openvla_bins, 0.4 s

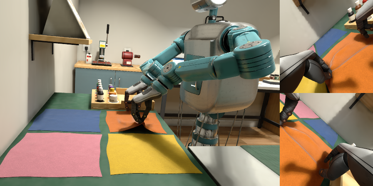R -36 75 1026, -8 98 19, -98 -5 -19, 14, tips 14 27 124, 15 67 126, 6 44 75. L 0 104 839, -10 96 26, 98 5 18, 0, tips 15 -38 124, 20 -46 124, 4 -48 125. Base. Camera 1131, 9 -97 -22

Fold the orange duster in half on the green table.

128 132 129 128 128 128 65 128 124 129 128 133 128 128 128 128 128 128 128 128 128 128 0 128 128 128 128 128 128 128 128 128 128 128 128
